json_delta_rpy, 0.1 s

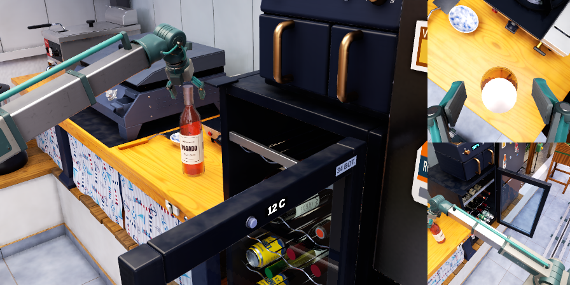R 884 246 522, 36 34 -87, 71 -71 2, 80. Base. Camera 276 -1023 981, 44 80 -41, 87 -49 -5

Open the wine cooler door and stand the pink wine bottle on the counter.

{"arm": {"position": {"x": -10.8, "y": -9.9, "z": 10.7}}}
